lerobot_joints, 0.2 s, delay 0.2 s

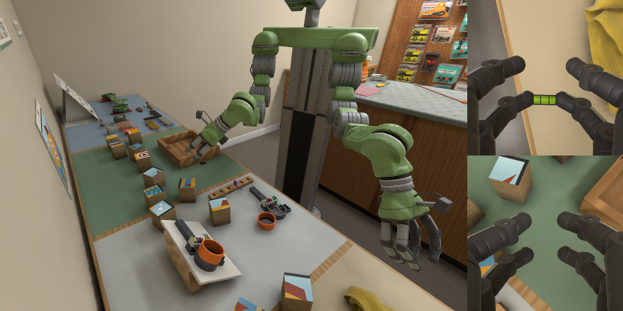R joints -25 39 30 49 78 139 -76, 673 -119 1024, 32 -64 -70, -89 -45 0, 22, tips 18 -19 147, 18 19 147, -18 20 146, -18 -20 146. L joints 25 37 45 28 131 98 -87, 673 569 990, 29 49 -82, 86 -50 0, 36, tips 18 26 147, 18 -26 147, -18 -17 146, -18 17 146. Torso joints 656. Base. Camera 1165 458 1430, -68 -54 -50, -62 79 0
{"right_j1.pos": -24.6, "right_j2.pos": 39.5, "right_j3.pos": 30.3, "right_j4.pos": 49.1, "right_j5.pos": 78.1, "right_j6.pos": 139.4, "right_j7.pos": -76.1, "right_grip.pos": 17, "right_thumb_x.pos": 18.5, "right_thumb_y.pos": -19.3, "right_thumb_z.pos": 147.1, "right_index_x.pos": 18.4, "right_index_y.pos": 18.8, "right_index_z.pos": 146.9, "right_middle_x.pos": -18.4, "right_middle_y.pos": 19.8, "right_middle_z.pos": 146.3, "right_ring_x.pos": -18.4, "right_ring_y.pos": -19.6, "right_ring_z.pos": 146.2, "left_j1.pos": 25.2, "left_j2.pos": 37.4, "left_j3.pos": 45.5, "left_j4.pos": 28.2, "left_j5.pos": 131.2, "left_j6.pos": 97.6, "left_j7.pos": -87.3, "left_grip.pos": 28, "left_thumb_x.pos": 18.2, "left_thumb_y.pos": 25.8, "left_thumb_z.pos": 146.7, "left_index_x.pos": 18.4, "left_index_y.pos": -25.7, "left_index_z.pos": 146.6, "left_middle_x.pos": -18.4, "left_middle_y.pos": -17.0, "left_middle_z.pos": 145.9, "left_ring_x.pos": -18.4, "left_ring_y.pos": 17.2, "left_ring_z.pos": 146.0, "t1.pos": 655.7, "forward.pos": 0.0, "left.pos": 0.0, "turn_left.pos": 0.0}

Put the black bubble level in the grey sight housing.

{"right_j1.pos": -24.6, "right_j2.pos": 39.4, "right_j3.pos": 30.3, "right_j4.pos": 49.2, "right_j5.pos": 78.1, "right_j6.pos": 139.4, "right_j7.pos": -76.1, "right_grip.pos": 18, "right_thumb_x.pos": 18.5, "right_thumb_y.pos": -18.9, "right_thumb_z.pos": 147.1, "right_index_x.pos": 18.4, "right_index_y.pos": 19.1, "right_index_z.pos": 147.2, "right_middle_x.pos": -18.4, "right_middle_y.pos": 20.3, "right_middle_z.pos": 146.0, "right_ring_x.pos": -18.4, "right_ring_y.pos": -20.2, "right_ring_z.pos": 145.9, "left_j1.pos": 25.2, "left_j2.pos": 37.4, "left_j3.pos": 45.5, "left_j4.pos": 28.2, "left_j5.pos": 131.1, "left_j6.pos": 97.6, "left_j7.pos": -87.3, "left_grip.pos": 28, "left_thumb_x.pos": 19.0, "left_thumb_y.pos": 25.8, "left_thumb_z.pos": 146.2, "left_index_x.pos": 18.4, "left_index_y.pos": -26.6, "left_index_z.pos": 146.5, "left_middle_x.pos": -18.4, "left_middle_y.pos": 4.4, "left_middle_z.pos": 136.2, "left_ring_x.pos": -18.4, "left_ring_y.pos": -4.3, "left_ring_z.pos": 136.2, "t1.pos": 655.7, "forward.pos": 0.0, "left.pos": 11.0, "turn_left.pos": 0.0}
